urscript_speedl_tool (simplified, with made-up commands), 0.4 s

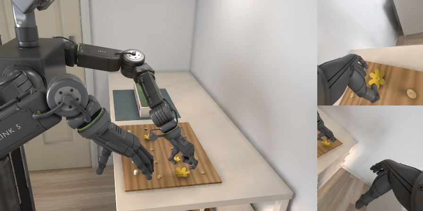R -57 375 481, 0 100 0, 100 0 8, 81, tips 13 -10 103, 18 89 104, 3 90 105, -11 90 102, -24 88 86. L 109 618 818, -1 100 0, -89 -1 45, 30, tips 13 -10 91, 13 -69 92, 5 -37 62, -8 -33 55, -18 -33 50. Base. Camera 661, 2 42 91, 100 -4 0

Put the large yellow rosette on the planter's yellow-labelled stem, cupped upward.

right: speedl(in_tool([0.000, 0.000, 0.000, 0.00, 0.00, 0.00]), a=5)
right: rq_move(0)
right: set_thumb([0.000, 0.000, 0.000])
right: set_index([0.000, 0.000, 0.000])
right: set_middle([0.000, 0.000, 0.000])
right: set_ring([0.000, 0.000, 0.000])
right: set_little([0.000, 0.000, 0.000])
left: speedl(in_tool([-0.002, -0.002, 0.053, 0.00, 0.00, 0.00]), a=5)
left: rq_move(160)
left: set_thumb([0.000, 0.000, 0.000])
left: set_index([0.000, 0.000, 0.000])
left: set_middle([0.000, 0.000, 0.000])
left: set_ring([0.000, 0.000, 0.000])
left: set_little([0.000, 0.000, 0.000])
set_base([0.000, 0.000, 0.000])
